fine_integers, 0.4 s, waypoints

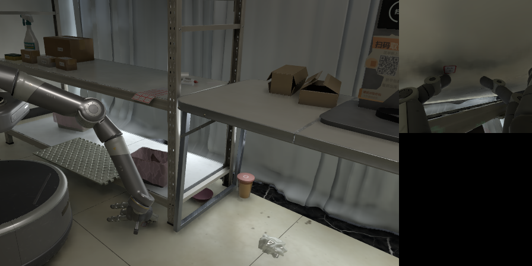R 577 87 24, -7 65 -76, -97 13 20, 59, tips 0 -42 166, 30 125 157, 0 40 169, -30 125 157. Camera 614 -1237 957, 17 92 -36, 99 -16 3
57743,8720,2403,-16594,20473,8192,5879,0,-4182,16633,3034,12459,15675,0,4027,16908,-3034,12470,15703

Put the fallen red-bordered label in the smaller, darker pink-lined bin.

58098,8737,3417,-16843,20978,7631,3653,0,-3083,15783,3034,12467,15667,0,2777,15997,-3034,12467,15715
